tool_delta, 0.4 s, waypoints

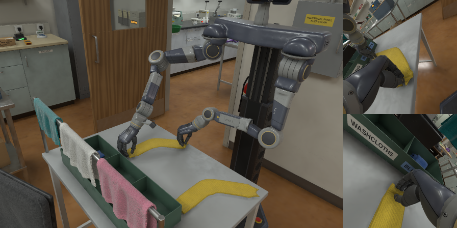R -186 778 1049, 0 100 0, -73 0 -68, 16, tips 15 30 124, 21 61 126, 4 61 126, -13 63 122, -28 65 109. L 95 771 1153, -7 100 2, 97 7 -22, 0, tips 13 -37 126, 17 -50 125, 4 -49 127, -13 -47 122, -28 -49 109. Base. Camera 794, 2 46 89, 100 -4 0

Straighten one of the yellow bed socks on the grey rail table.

R500495502500500500484t500507500i500489499m500490499r500490500l500491500 L500500500t504472489i502514495m501509496r500499500l500500500 B500500500
